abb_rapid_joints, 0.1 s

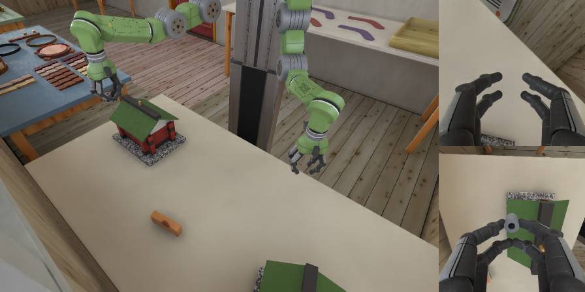R joints 17 -5 75 37 130 134 -60, 523 -329 237, 1 -1 -100, -99 12 -1, 16, tips 18 -16 146, 18 16 146, -18 7 142, -18 -6 142. L joints 35 -19 40 82 133 130 37, 364 398 111, 0 0 -100, -49 87 0, 33, tips 19 25 146, 18 -24 147, -18 -25 147, -18 25 146. Torso joints 847. Base. Camera 993 434 756, -61 -37 -70, -52 86 0
T_ROB_R: MoveAbsJ [16.6,-5.4,74.9,37.0,130.0,134.1,-59.7], vmax, fine, tool0;
T_ROB_R: g_MoveTo 16.5;
T_ROB_R: Set_thumb [18.3,-16.0,146.0];
T_ROB_R: Set_index [18.4,16.5,145.8];
T_ROB_R: Set_middle [-18.4,6.7,142.0];
T_ROB_R: Set_ring [-18.4,-5.6,141.7];
T_ROB_L: MoveAbsJ [35.2,-18.8,40.0,82.4,133.0,130.0,37.4], vmax, fine, tool0;
T_ROB_L: g_MoveTo 33.1;
T_ROB_L: Set_thumb [18.6,24.8,146.4];
T_ROB_L: Set_index [18.4,-24.3,146.7];
T_ROB_L: Set_middle [-18.4,-24.8,146.5];
T_ROB_L: Set_ring [-18.4,24.6,146.4];
Set_torso [847.2];
Set_base [0.0,0.0,0.0];

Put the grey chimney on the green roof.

T_ROB_R: MoveAbsJ [10.7,-13.8,82.0,40.9,125.9,139.9,-57.0], vmax, fine, tool0;
T_ROB_R: g_MoveTo 1.9;
T_ROB_R: Set_thumb [18.3,-4.1,141.0];
T_ROB_R: Set_index [18.4,0.1,139.0];
T_ROB_R: Set_middle [-18.4,1.8,139.6];
T_ROB_R: Set_ring [-18.4,-0.4,139.3];
T_ROB_L: MoveAbsJ [35.3,-18.8,40.0,82.4,133.0,130.0,37.4], vmax, fine, tool0;
T_ROB_L: g_MoveTo 32.9;
T_ROB_L: Set_thumb [18.6,24.9,146.5];
T_ROB_L: Set_index [18.4,-23.9,146.6];
T_ROB_L: Set_middle [-18.4,-24.9,146.5];
T_ROB_L: Set_ring [-18.4,24.0,146.3];
